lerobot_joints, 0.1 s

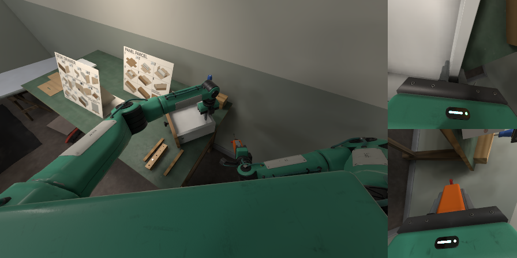R joints 45 57 -109 132 -27 -91 13, 419 -273 38, 85 -19 -50, 52 6 85, 42. L joints 69 -5 -85 59 69 -84 80, 618 -140 59, -1 -3 -100, 27 -96 2, 15. Torso joints 670. Base. Head -6 55. Camera 128 -9 669, 56 -5 -83, -10 -100 0
{"right_j1.pos": 45.2, "right_j2.pos": 57.3, "right_j3.pos": -108.7, "right_j4.pos": 132.1, "right_j5.pos": -27.2, "right_j6.pos": -91.0, "right_j7.pos": 13.1, "right_grip.pos": 38, "left_j1.pos": 68.6, "left_j2.pos": -5.4, "left_j3.pos": -84.6, "left_j4.pos": 59.3, "left_j5.pos": 68.7, "left_j6.pos": -84.0, "left_j7.pos": 80.4, "left_grip.pos": 13, "t1.pos": 670.3, "forward.pos": 0.0, "left.pos": 0.0, "turn_left.pos": 0.0, "pan.pos": -5.6, "tilt.pos": 55.5}

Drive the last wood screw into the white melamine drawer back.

{"right_j1.pos": 45.1, "right_j2.pos": 57.3, "right_j3.pos": -108.7, "right_j4.pos": 132.2, "right_j5.pos": -27.4, "right_j6.pos": -91.2, "right_j7.pos": 13.1, "right_grip.pos": 29, "left_j1.pos": 68.7, "left_j2.pos": -6.1, "left_j3.pos": -85.3, "left_j4.pos": 62.5, "left_j5.pos": 69.1, "left_j6.pos": -85.7, "left_j7.pos": 75.2, "left_grip.pos": 0, "t1.pos": 670.7, "forward.pos": 0.1, "left.pos": -0.1, "turn_left.pos": 0.0, "pan.pos": -5.6, "tilt.pos": 55.5}
